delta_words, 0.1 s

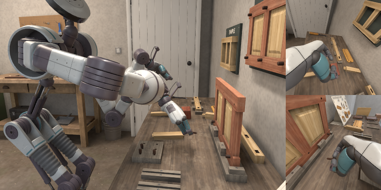R 206 386 903, 54 84 8, 2 9 -100, 0, tips 24 42 133, 27 69 136, 9 56 79. L 180 208 1337, 69 68 -26, -19 -18 -97, 12, tips 24 -35 133, 26 -81 136, 9 -54 93. Base. Camera 466, -1 22 98, 100 2 0

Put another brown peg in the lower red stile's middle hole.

R right 42 down 3 tipaway 2 cw 6 tipright 8t501510496i502489494m500500500 L up 1 tipaway 0 close 1t501500500i500500501m500500499 B500500500
